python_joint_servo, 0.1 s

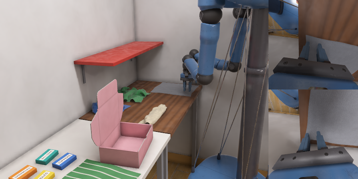R joints -2 -2 109 -3 -106 55, 423 -218 55, 2 -5 -100, 82 58 -2, 25. L joints -40 2 103 0 -105 -34, 362 -21 47, 0 1 -100, 96 27 0, 28. Torso joints 722. Base. Camera -588 1535 642, 66 -69 -31, -73 -68 -5
right.servo_j([-0.026, -0.033, 1.897, -0.055, -1.847, 0.964])
right.gripper.move(0.025)
left.servo_j([-0.703, 0.041, 1.789, -0.006, -1.832, -0.593])
left.gripper.move(0.028)
torso.move(0.722)
base.move(0.000, 0.000, 0.000)

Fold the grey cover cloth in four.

right.servo_j([0.002, -0.057, 1.883, -0.063, -1.801, 1.136])
right.gripper.move(0.024)
left.servo_j([-0.730, 0.048, 1.757, -0.004, -1.807, -0.538])
